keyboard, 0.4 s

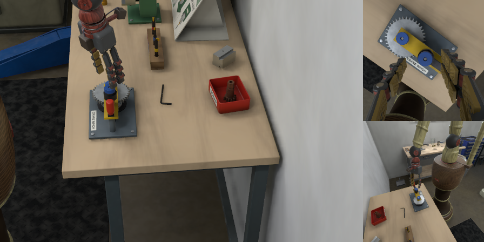R -195 1000 1335, 9 98 17, 70 5 -72, 60. Camera 1181, 1 66 75, 100 -1 0

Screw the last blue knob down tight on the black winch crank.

> a2 r22 s4 i11 q9 l10 x1
